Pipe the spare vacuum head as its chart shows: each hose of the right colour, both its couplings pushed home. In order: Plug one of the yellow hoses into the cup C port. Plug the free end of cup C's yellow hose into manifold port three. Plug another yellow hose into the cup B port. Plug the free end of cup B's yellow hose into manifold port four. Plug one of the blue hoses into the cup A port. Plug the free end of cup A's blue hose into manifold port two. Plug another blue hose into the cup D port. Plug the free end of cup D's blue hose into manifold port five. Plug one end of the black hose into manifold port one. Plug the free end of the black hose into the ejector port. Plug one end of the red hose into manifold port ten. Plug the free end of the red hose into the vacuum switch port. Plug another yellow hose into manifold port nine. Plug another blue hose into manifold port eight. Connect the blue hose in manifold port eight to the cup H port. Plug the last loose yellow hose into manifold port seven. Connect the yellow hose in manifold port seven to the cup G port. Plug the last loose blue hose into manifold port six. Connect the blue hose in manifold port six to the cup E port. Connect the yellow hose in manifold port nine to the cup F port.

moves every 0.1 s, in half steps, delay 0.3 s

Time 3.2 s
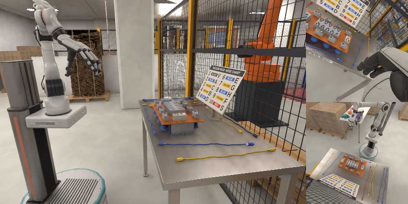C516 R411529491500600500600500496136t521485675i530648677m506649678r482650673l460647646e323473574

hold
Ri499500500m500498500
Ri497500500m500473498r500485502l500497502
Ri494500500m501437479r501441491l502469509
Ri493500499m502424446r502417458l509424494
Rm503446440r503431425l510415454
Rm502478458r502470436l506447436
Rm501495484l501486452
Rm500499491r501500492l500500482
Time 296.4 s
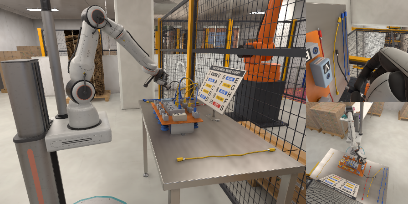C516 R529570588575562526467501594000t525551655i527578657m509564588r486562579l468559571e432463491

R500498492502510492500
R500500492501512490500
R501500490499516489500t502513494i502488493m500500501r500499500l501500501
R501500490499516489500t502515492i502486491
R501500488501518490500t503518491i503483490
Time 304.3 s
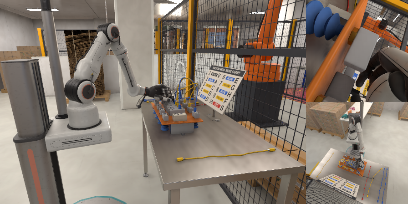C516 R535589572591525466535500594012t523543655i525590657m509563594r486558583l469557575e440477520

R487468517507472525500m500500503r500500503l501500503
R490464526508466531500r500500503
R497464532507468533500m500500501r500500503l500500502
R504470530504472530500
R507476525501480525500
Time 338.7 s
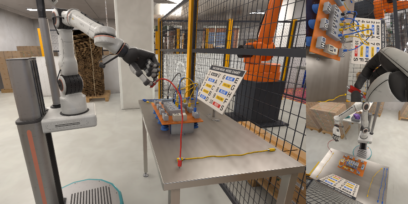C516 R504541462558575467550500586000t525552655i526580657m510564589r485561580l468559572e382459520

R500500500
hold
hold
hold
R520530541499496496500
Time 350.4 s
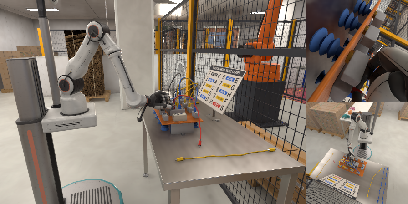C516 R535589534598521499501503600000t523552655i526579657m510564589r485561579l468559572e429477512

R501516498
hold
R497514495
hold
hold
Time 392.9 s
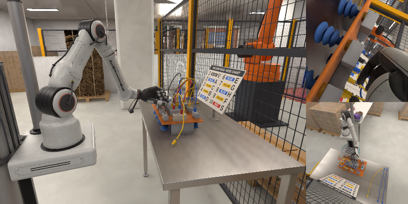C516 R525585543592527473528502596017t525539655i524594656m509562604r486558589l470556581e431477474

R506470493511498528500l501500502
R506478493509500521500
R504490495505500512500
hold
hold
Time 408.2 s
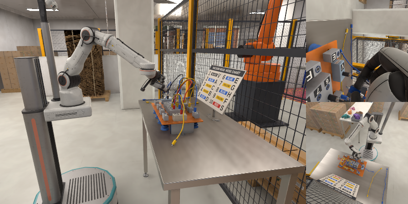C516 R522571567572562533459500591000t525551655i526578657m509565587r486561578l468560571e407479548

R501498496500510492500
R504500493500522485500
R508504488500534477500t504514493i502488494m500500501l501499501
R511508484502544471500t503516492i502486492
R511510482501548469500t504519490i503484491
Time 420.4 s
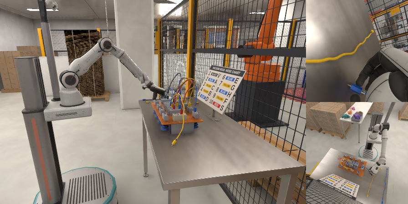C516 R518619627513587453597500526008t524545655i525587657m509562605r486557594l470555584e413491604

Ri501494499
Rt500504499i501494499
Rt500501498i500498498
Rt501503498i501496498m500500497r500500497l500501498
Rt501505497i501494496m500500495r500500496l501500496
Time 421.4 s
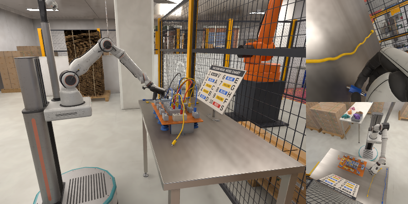C516 R518619627513587452597500526000t524549654i526580656m509562600r486557589l470556580e413491604

Rm500500496r500501496l500501497
Rt501508497i501492496m500500496l500501497
R499492498t502516493i502486492m500501497r499502498l500501499
R500486500t503523488i504479486
R499484502m500501498r499502498l500501499
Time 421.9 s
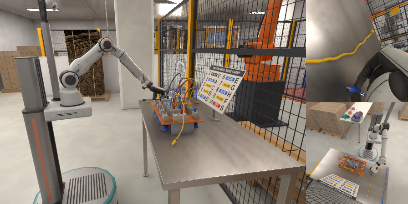C516 R518619627513587452597500526000t524549654i526579657m509562593r486558582l470558574e413491604

R498482501t504523488i505478486r500502498
R496480501499496498500
R496476499499492496500m500501499l500500499
R492466498498486491500
R488458492498480487500
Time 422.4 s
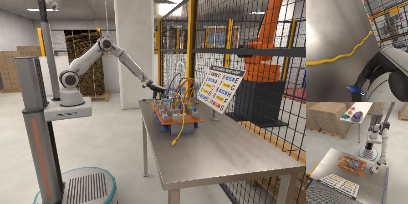C516 R518616628513587452597500526000t524551654i526579656m509563590r486561580l469559573e412490603

R481448488497474482500
R476446481497470482500
R472444473496468484500
R473448465494468486500
R472450461493470488500
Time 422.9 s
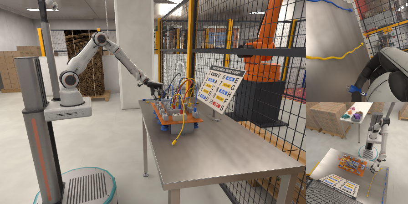C516 R516605627532583455589489544000t524551654i526579656m509564589r486561580l469559572e405481599

R471452458495472488500
R468452453495472488500
R467454449493472490500
R468454447493472490500
R468454447493474490500
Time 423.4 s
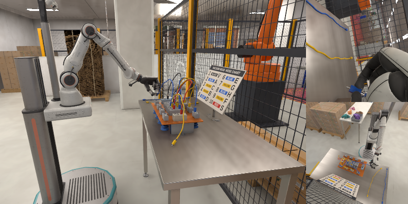C516 R508589617558574465568481571000t524551654i526579656m509564589r486561580l469559572e389467584

R466454444490474491500
R466454444490474491500
R467452442490476491500
R465452440488476490500
R464450437488476492500
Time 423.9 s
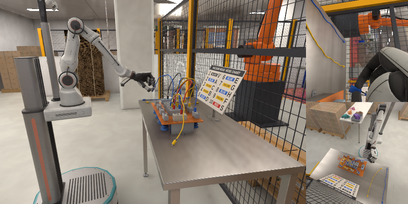C516 R500576605573564477545481587000t524551654i526579656m509564589r486561580l469559572e373461572

R465450436485476494500
R470450433483476495500
R471448429482476497500
R471442421479476500500
R473440413476476503500
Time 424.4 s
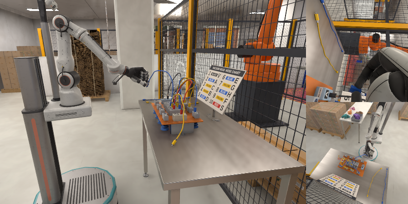C516 R490563590582556489520490597000t524551654i526579656m509564589r486561580l469559572e355459568

R482442403476478505500
R492444391474482509500
R507454383478486512500
R525466378482490511500
R543484379489496509500
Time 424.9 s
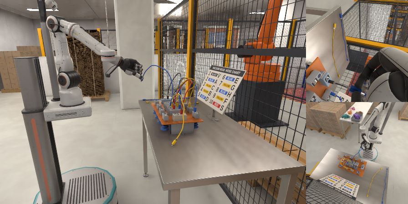C516 R483547567583555497497510599000t524551654i526579656m509564589r486561580l469559572e348459571

R553498384494500507500
R560514388499500504500
R563528398504502501500
R565548406508504500500
R565566419513504500500
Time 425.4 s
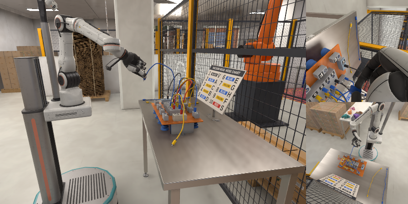C516 R494545535579562499488517598000t524551654i526579656m509564589r486561580l469559572e369461558

R560578436515504498500
R554580449515506498500
R542570462511506497500
R530550475509504496500
R516526488
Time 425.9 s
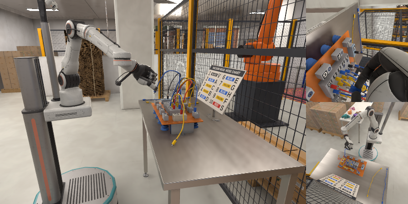C516 R509561517577563505490506599000t524551654i526579656m509564589r486561580l469559572e389470541

R506508495
hold
R498496499501502498500
hold
hold
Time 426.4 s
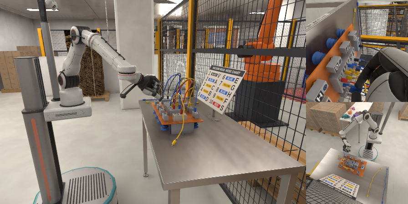C516 R514571512578562507492500600000t524551654i526579656m509564589r486561580l469559572e399479532

R501500502500500492500
R505502506501502482500
R508506507505502470500
R510508507507500462500
R513510506507500462500
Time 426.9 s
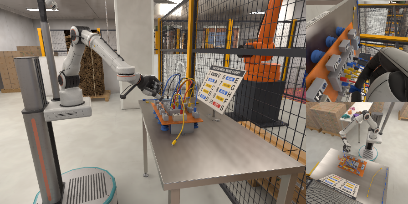C516 R515571512582557506493499600000t524551654i526579656m509564589r486561580l469559572e398479532

R515512506506502466500
R513516506505502476500
R509516505501500488500
R505508504500500494500
hold
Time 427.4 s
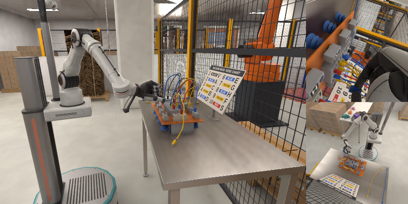C516 R520572514595530507494496600000t524551654i526579656m509564589r486561580l469559572e402484527

hold
R498498501
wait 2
R497498503
R498498506
R498498506
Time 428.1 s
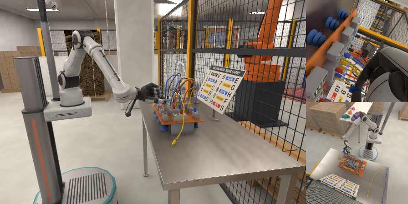C516 R521574514596527507494496600000t524551654i526579656m509564589r486561580l469559572e403485527

hold
hold
R497520497
R495544494
R497548497
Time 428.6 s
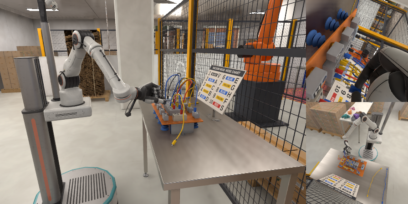C516 R521574514596527507494496600000t524551654i526579656m509564589r486561580l469559572e403485527

R498536499
R498526501
R496520501
R498512501
R498508501
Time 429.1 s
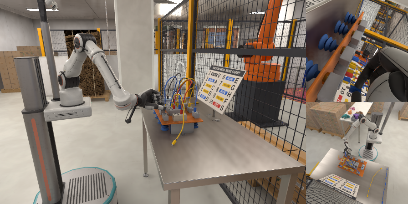C516 R521584513596527507493496600000t524551654i526579656m509564589r486561580l469559572e406490524

R498504501
R498504501
R494502500
R492502498
R494504498
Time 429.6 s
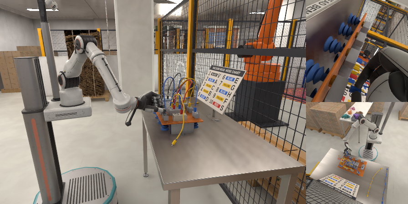C516 R521587513596527507494496600000t524551654i526579656m509564589r486561580l469559572e407492522

R498506501
R499508502
R498508501
R496508499501500502500
Rt506523489i505478487r499500499
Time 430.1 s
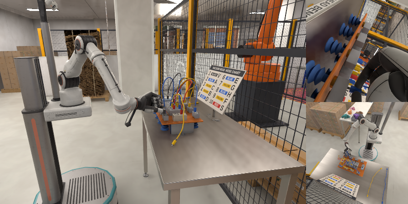C516 R520588513596527507494496600000t523551654i526579656m509564589r486561580l469559572e408493522

hold
hold
R498506501
hold
hold
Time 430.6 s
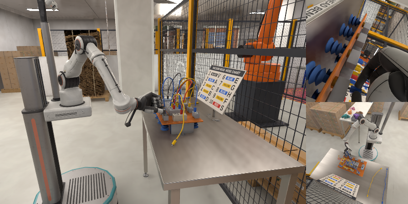C516 R520588513596527507494496600000t524551654i526579657m509564589r485561579l468559572e408493522

R500506500
R502506501
R499510498
R499514498
R502518499
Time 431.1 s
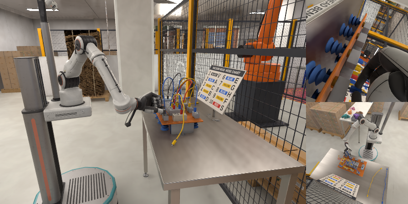C516 R520588513596528507494496600000t524551654i526579657m509564589r485561579l468559572e408493522

R504520501500500500500
R500522500t504522488i505477486
R496518499
hold
R500516500
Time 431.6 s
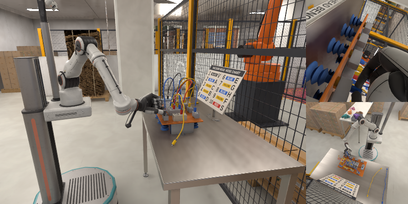C516 R520589513596527507493496600000t523552654i526579657m509564589r485561579l468559572e408494521

hold
hold
R499504502
R498494501
R498492501
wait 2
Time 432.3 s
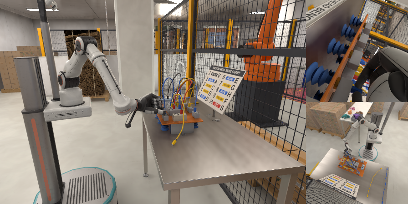C516 R520589513596528507494495600000t523551654i526579657m509564589r485561579l468559572e408494522

R500502500
R502508499
R502512501
R502514501
hold
R500514500
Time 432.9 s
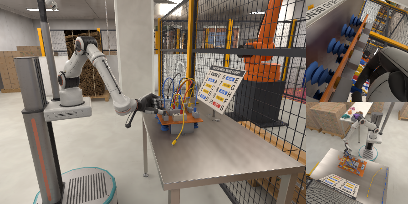C516 R520589513596527508493496600000t523552654i526579657m509564589r485561579l468559572e408494521

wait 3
R499504502t503511495i503488494
R498498501t500499500i500499500
R498498501i500501500
Rt499499500i499501500
Rt500499499i500501499
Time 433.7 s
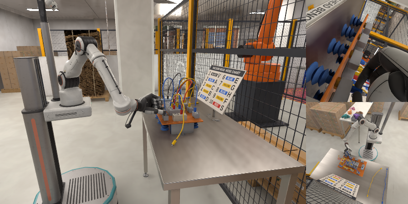C516 R520589513596528507494496600000t523551654i527579657m509564589r485561579l468559572e408494522

R498498501t500498499i500502499
R485496500t501491501i499510499m500498506r500498505l501498504
R473494500t501490501i498514499m500499508
R463488500t501494500i498509500m500500508r501496506l501497508
R458480502501500504500t501498500m500500509r500498507l501500505
R455468518504496522500i500499501m500499507r500499506l501500505
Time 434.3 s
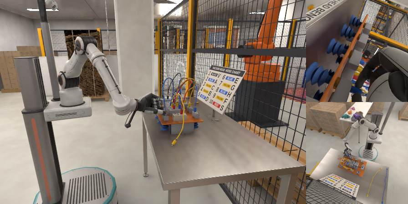C516 R518589513596528507494496600010t523544655i525588656m509563593r485559582l469558574e407492521

R455460539507494540500i500499500m500499506r500501505
R465462571510494551500r500500503l500500502
R475470601512494553500r500500503l500500502
R486482619510494551500
R492490621508496544500l501499501
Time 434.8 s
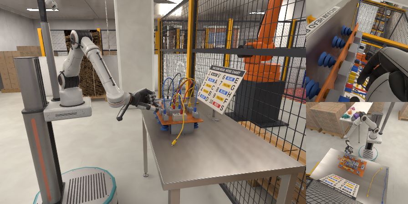C516 R507583518588545511493490599017t524540655i524594657m509562604r486557591l469556582e398480530

R493496623507498540500l501499501
R495498624508498538500
R498502622506498535500
R500504623507500533500
R500504623506502529500
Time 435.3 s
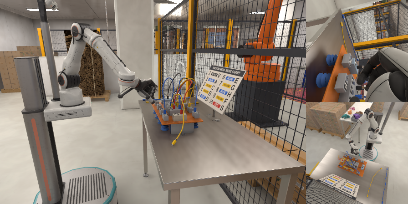C516 R502582551561577518497480598017t524540655i524594656m509562605r486557594l470556584e397472546

R500506623504502528500
R499508625504502528500
R499510625505504526500
R498512622505506526500
R496514622503506526500
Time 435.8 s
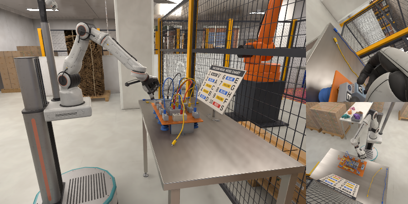C516 R501585584534592520505477597017t524540655i524594656m509562605r486557594l470555585e401472558

R496516622503508524500
R496518620502510523500
R494522619502510523500
R493524619502512523500
R491532618499514525500
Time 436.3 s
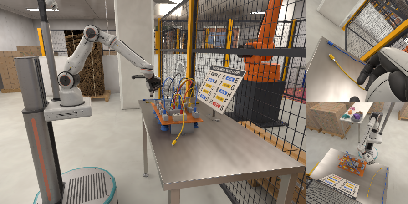C516 R499589614512597519516479596017t524540655i524594656m509562605r486557594l470555585e406475568

R490538614497516524500
R488548605497518526500
R487552586495518524500
R487550559494516519500
R491540531496512513500
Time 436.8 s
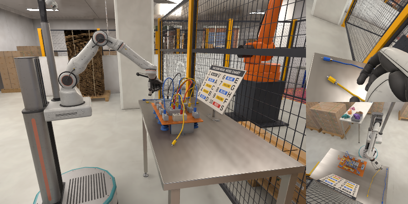C516 R495599649487598516534490594017t524540655i524594656m509562605r486557594l470555585e415484585

R495522511498508508500
hold
hold
hold
hold
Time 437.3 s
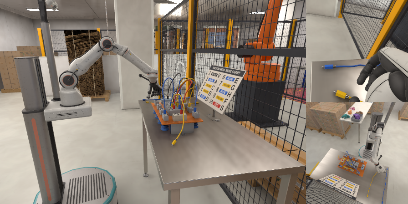C516 R492609660473596512545501590017t524540655i524594656m509562605r486557594l470555585e419490591

hold
R499500496
hold
R499498496
hold
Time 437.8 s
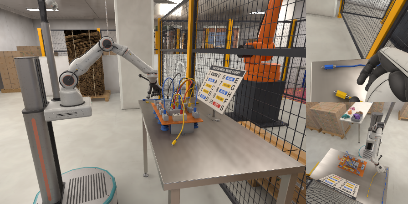C516 R492609660474596513545500589017t524540655i524594656m509562605r486557594l470555585e419490590

hold
hold
R491514504500496500500
R483528510500492500500
R480538513500492500500
R480540511500494500500
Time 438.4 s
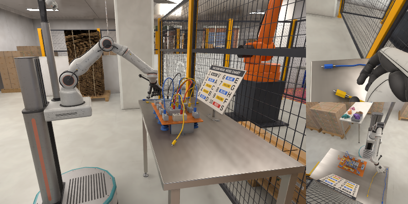C516 R492609660474596513544500590017t524540655i524594656m509562605r486557594l470555585e419491591

R483538508
R486532504
R489524503
R491516502
R496508501
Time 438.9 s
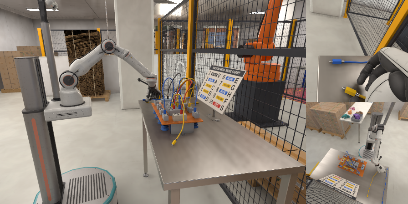C516 R487620663473596511540501592017t524540655i524594656m509562605r486557594l470555585e422495593

hold
hold
Rt500504500i500496500
hold
Ri500496500
R497502497t500502501i500496501
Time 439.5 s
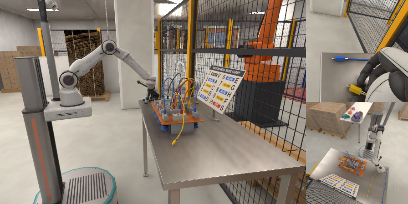C516 R486623663473596511540500592015t524541654i524593656m509562605r486557594l470555585e422496594

Ri500496501
Rt500502501i500496501
Rt500503500i501495500
Rt500503500i501495500
Rt500503500i501495500
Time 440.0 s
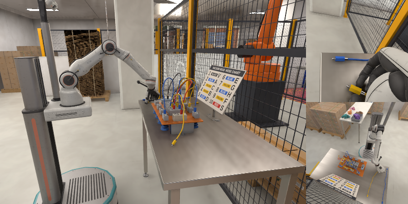C516 R486622663473596511540500592008t524545654i525587657m509562605r486557594l470555585e422496594

Rt500503500i500495500
Ri500499500
Rt500500499i500499499
Rt500502499i500498498m500500497r500501497l500500497
Rm500499495r500500496l501500496
Ri500496499r500500496
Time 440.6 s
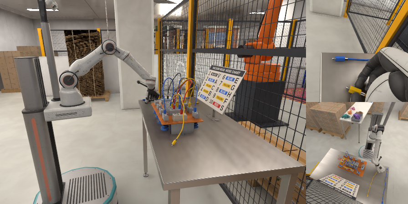C516 R486623663473596511540500592002t525548654i526581657m509562605r486557594l470555585e422496594

Rm500500495r500500496l501501497
hold
Rt500503500m500501497r500501497l500501497
hold
R497498497l500500499
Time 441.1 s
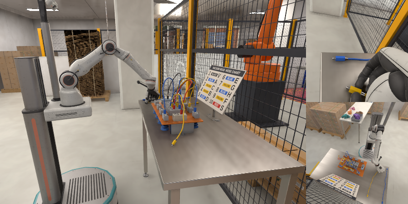C516 R486623663473596511540500592001t525548653i526580656m509561599r486557588l470556580e422496594

R497494497m500500502r500501501l500500502
R498488499r500500502
R498482499t500504499i501496499m500500503
R499478498501498498500
R497474497502496494500t500504499i501496499m499500500l501500500
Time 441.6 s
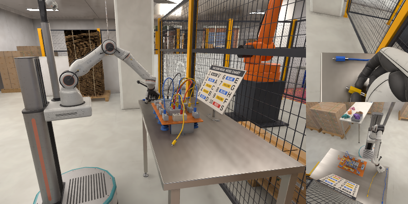C516 R486622663473596511540500592000t525549654i526579656m509562598r486558587l469557579e422495594

R490460497500496487500t500505498i500495498m500500498r500501498l501500499
R482442497500494479500i500494498m500500497l501500498
R473420494500490471500t501506497i501493497m500501497r499501497
R461406491499486468500t501507497
R449396489499484466500t501508497i502492496m500500499
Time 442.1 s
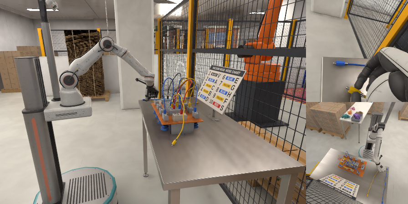C516 R485613663482598511536496593000t524550654i526579657m509562598r486559587l470557578e415487592

R441394487499484466500t501509497
R436390485499482466500t501509496i502491495
R430390484499482466500t500510496i501490495
R428396481501482469500i501490494
R428400481503482470500t501511495i502489494
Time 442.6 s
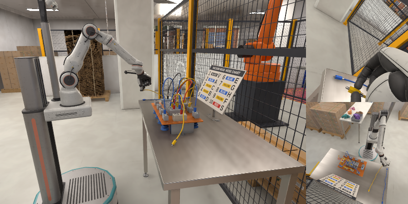C516 R473585660514598511520486597000t525551655i527579657m509562596r486559585l470557578e387466583

R429400479505480470500
R428400477503478470500t501512494i502488493
R434408475502476471500
R443414473502476471500t501513494i502487492l500501499
R460426472499474475500
